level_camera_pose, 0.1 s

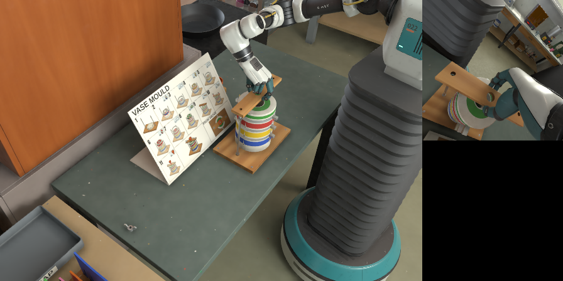R 165 902 1089, 0 100 1, 79 1 -61, 43, tips 14 15 124, 24 73 125, 6 73 125, -10 43 56, -22 41 51. Base. Camera 1148, 0 72 69, 100 0 0
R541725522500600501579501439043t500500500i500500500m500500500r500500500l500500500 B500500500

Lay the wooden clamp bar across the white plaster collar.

R541726522500600501579501439028t502522496i499489498m499490497
